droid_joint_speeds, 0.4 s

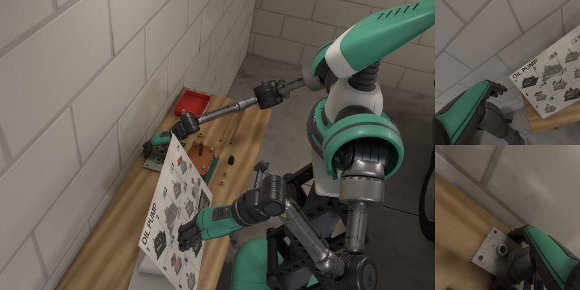R joints 44 17 -54 70 12 -67 56, 591 -101 15, -2 -2 -100, 98 -19 -1, 96, tips 15 -13 123, 21 105 124, 4 106 125, -13 107 122, -27 104 102. L joints 2 57 41 118 66 -101 4, 373 465 342, 0 0 -100, -100 0 0, 96, tips 15 12 123, 21 -106 124, 4 -106 125, -13 -107 122, -28 -104 102. Torso joints 370. Base. Camera 390 1023 1132, 0 -74 -67, -99 -9 11

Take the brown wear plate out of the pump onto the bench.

[0.13, 0.14, 0.05, 0.36, 0.17, -0.34, -0.05, 0.00, 0.000, 0.000, 0.000, 0.000, 0.000, 0.000, 0.000, 0.000, 0.000, 0.000, 0.000, 0.000, 0.000, 0.000, 0.000, 0.00, 0.00, 0.00, 0.00, 0.00, 0.00, 0.00, 0.00, 0.000, 0.000, 0.000, 0.000, 0.000, 0.000, 0.000, 0.000, 0.000, 0.000, 0.000, 0.000, 0.000, 0.000, 0.000, -0.002, 0.000, 0.000, 0.000]
